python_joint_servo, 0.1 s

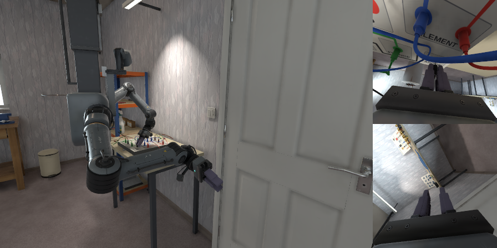R joints -4 71 -3 116 -23 -99 45, 451 -618 991, 28 -91 -29, 26 37 -89, 25. L joints -51 131 16 112 -53 47 -17, 292 346 875, -56 -30 -78, 48 -88 0, 11. Torso joints 353. Base. Camera 92 -1163 1355, 37 90 -20, 92 -38 2
right.servo_j([-0.071, 1.236, -0.059, 2.027, -0.401, -1.734, 0.788])
right.gripper.move(0.025)
left.servo_j([-0.896, 2.291, 0.272, 1.950, -0.920, 0.815, -0.290])
left.gripper.move(0.011)
torso.move(0.353)
base.move(0.000, 0.000, 0.000)

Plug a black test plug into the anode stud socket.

left.servo_j([-0.918, 2.292, 0.276, 1.941, -0.908, 0.805, -0.288])
left.gripper.move(0.000)
